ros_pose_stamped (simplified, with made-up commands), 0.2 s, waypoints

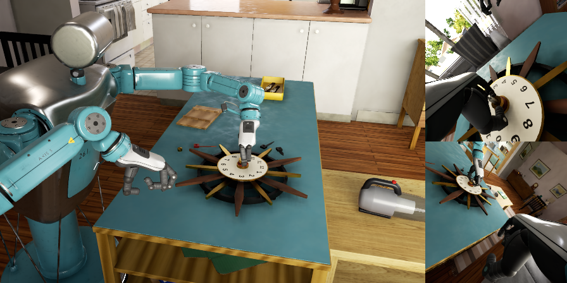R 500 -262 163, 0 0 -100, 91 42 0, 28, tips 16 17 107, 17 77 107, 6 44 74. L 671 98 57, 0 0 -100, -16 99 0, 11, tips 18 -28 107, 18 -64 108, 6 -45 63. Base. Camera 772 -893 655, -18 87 -47, 98 21 1
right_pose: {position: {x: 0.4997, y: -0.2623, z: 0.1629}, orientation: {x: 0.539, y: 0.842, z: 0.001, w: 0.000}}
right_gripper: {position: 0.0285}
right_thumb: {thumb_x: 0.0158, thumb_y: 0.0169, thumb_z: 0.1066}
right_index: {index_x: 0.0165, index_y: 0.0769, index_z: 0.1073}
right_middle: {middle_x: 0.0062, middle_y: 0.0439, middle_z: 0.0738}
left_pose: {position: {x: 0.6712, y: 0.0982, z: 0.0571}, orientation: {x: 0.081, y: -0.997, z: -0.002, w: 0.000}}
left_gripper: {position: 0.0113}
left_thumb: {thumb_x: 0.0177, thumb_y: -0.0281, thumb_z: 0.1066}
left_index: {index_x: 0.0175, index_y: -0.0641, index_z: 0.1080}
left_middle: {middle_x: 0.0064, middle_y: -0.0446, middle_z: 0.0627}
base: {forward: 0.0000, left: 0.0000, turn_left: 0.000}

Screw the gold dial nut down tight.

right_pose: {position: {x: 0.4998, y: -0.2626, z: 0.1627}, orientation: {x: 0.539, y: 0.842, z: 0.001, w: 0.000}}
right_gripper: {position: 0.0286}
right_thumb: {thumb_x: 0.0157, thumb_y: 0.0169, thumb_z: 0.1065}
right_middle: {middle_x: 0.0062, middle_y: 0.0440, middle_z: 0.0735}
left_pose: {position: {x: 0.6705, y: 0.0965, z: 0.0561}, orientation: {x: -0.057, y: -0.998, z: -0.003, w: -0.001}}
left_gripper: {position: 0.0098}
left_thumb: {thumb_x: 0.0172, thumb_y: -0.0281, thumb_z: 0.1066}
left_middle: {middle_x: 0.0064, middle_y: -0.0441, middle_z: 0.0630}
